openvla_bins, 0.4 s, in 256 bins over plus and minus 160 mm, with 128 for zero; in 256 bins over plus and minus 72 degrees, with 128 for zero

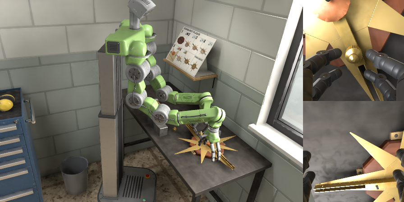R 335 293 1464, -5 88 48, -36 -47 81, 126, tips 18 -73 147, 18 73 146, -18 73 146, -18 -73 146. L 331 208 1703, -4 88 48, -100 -3 -4, 35, tips 18 26 147, 18 -26 147, -18 -26 147, -18 26 147. Base. Camera 1864, 5 -88 -48

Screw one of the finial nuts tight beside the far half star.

128 128 128 128 128 128 233 128 136 127 128 120 128 128 121 128 128 136 128 128 128 128 128 128 128 44 128 121 128 128 135 128 128 135 128 128 121 128 128 128 128
